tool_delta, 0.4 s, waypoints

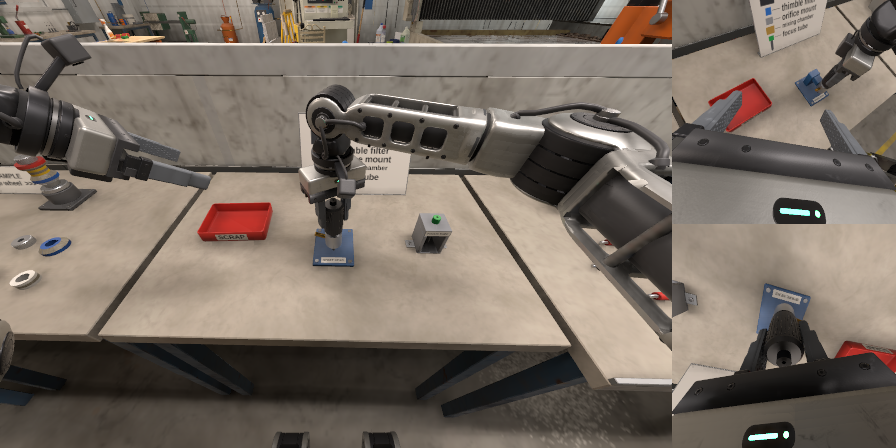R -6 323 344, 0 100 0, -89 0 -46, 41. L -242 186 317, 51 67 54, 72 0 -69, 110. Base. Head 0 45. Camera 454, 0 71 71, 100 0 0

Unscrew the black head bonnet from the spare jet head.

R500500500500500537511 L500500500
